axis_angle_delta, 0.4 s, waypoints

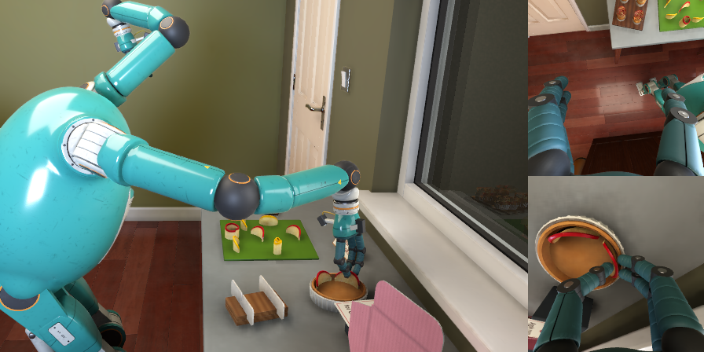R 623 -405 56, 9 -14 -99, 87 50 1, 6, tips 0 -12 145, 12 10 147, -12 11 147. L 243 429 415, 35 -14 -93, -38 -92 0, 126, tips 0 75 145, 12 -74 147, -12 -74 147. Base. Camera 15 -1357 634, 35 89 -30, 94 -35 5

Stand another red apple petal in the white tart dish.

right position: 0.0 1.1 1.9; gripper: 1.2; thumb: 0.0 -0.3 0.0; index: 0.0 0.4 0.0; middle: 0.0 0.3 0.0
left position: 0.0 0.0 0.0; rotation: -0.74 -0.30 0.61 0.1
base: 0.0 0.0 0.0
